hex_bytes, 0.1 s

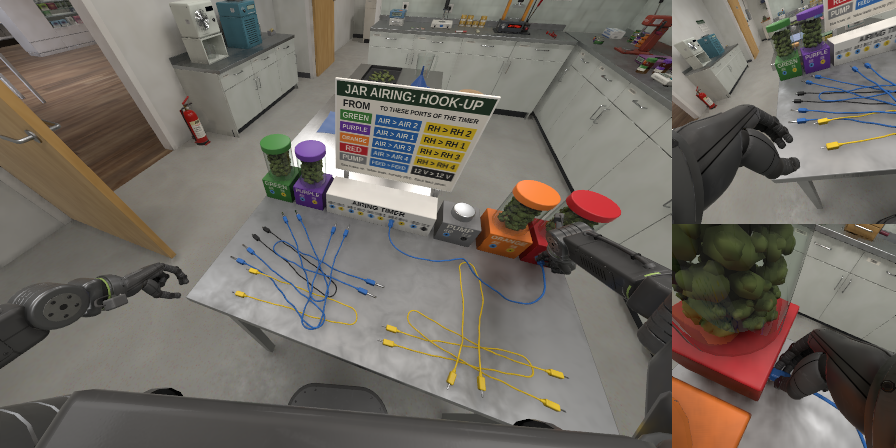R 646 607 366, -4 91 42, 91 21 -35, 7, tips 8 30 104, 18 50 105, 4 50 104, -8 36 47, -18 35 42. L -378 513 231, 37 93 2, 2 1 -100, 21, tips 13 -22 105, 20 -56 106, 5 -56 105, -8 -34 56, -18 -33 50. Base. Head 4 50. Camera 655, 0 76 64, 100 0 0

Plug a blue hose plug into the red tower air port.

800800800800800800FFF800800800800800800800800800800800800800800800800800800800800800BC6800800800800800800800800800800800800800800800800800800800800
